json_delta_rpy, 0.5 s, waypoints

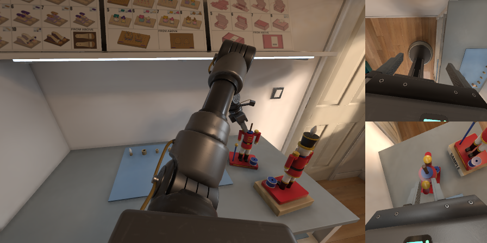R -226 -784 242, -53 -6 -85, -12 99 1, 28. L 456 -24 504, 0 0 -100, 0 -100 0, 110. Base. Head -85 28. Camera 58 -91 636, 8 -88 -47, -100 -9 0

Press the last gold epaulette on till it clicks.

{"right": {"position": {"x": -3.5, "y": -0.9, "z": 15.3}}, "left": {"position": {"x": -0.1, "y": -0.1, "z": 0.0}}}
